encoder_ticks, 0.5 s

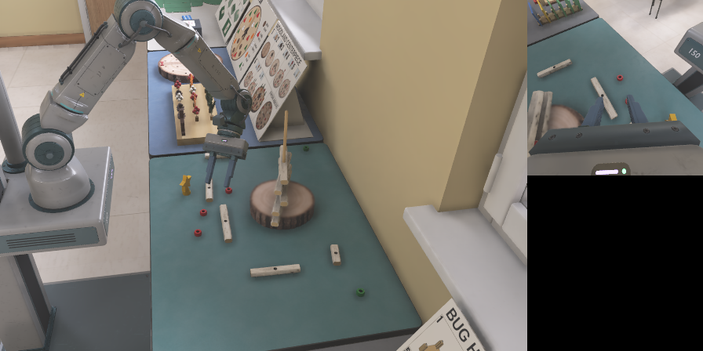R joints -12 37 0 108 -36 72 -28, 468 -41 102, -32 -64 -70, -89 46 -1, 42. Torso joints 409. Camera 384 -1112 910, 15 79 -59, 98 -18 2
1913,2464,2047,3278,1640,2864,1731,42,409

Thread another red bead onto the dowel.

1908,2500,2038,3365,1618,2762,1804,42,409
